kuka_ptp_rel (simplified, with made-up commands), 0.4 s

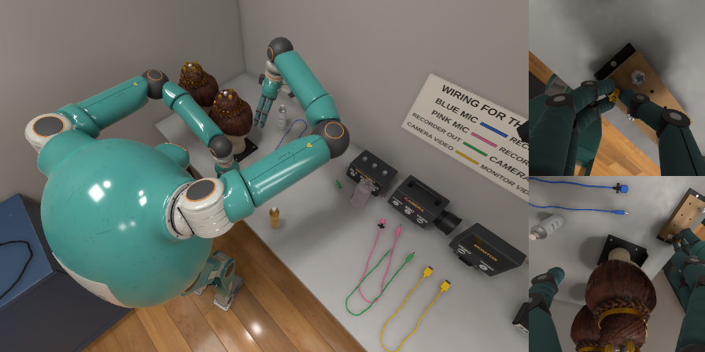R joints 88 57 -57 91 100 -93 -129, 496 -147 280, -1 20 -98, -100 -6 0, 122, tips 0 -70 145, 12 69 146, -12 70 146. L joints 95 14 -96 102 -103 72 44, 294 -79 47, 5 3 -100, 40 -92 -1, 5, tips 0 12 145, 12 -10 147, -12 -10 147. Torso joints 479. Base. Camera -142 -478 948, 48 27 -84, 44 -90 -4

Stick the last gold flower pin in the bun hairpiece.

R: GRIP(122.2)
L: PTP_REL {A1 4.10, A2 2.71, A3 4.50, A4 3.91, A5 4.80, A6 3.36, A7 0.38}
L: GRIP(0.0)
L: SET_middle({middle_x 0.0, middle_y 0.9, middle_z -0.8})
